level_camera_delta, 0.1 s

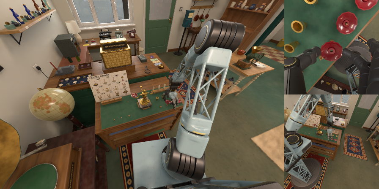R 279 815 614, 0 100 0, 75 0 -66, 52, tips 0 -39 176, 30 95 177, 0 36 178, -30 94 176. Base. Head -8 49. Camera 909, 0 75 66, 100 0 0

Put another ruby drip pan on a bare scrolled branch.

R490475515500495500485t500510498i500500500m500485497r500500500 B500500500 E499500
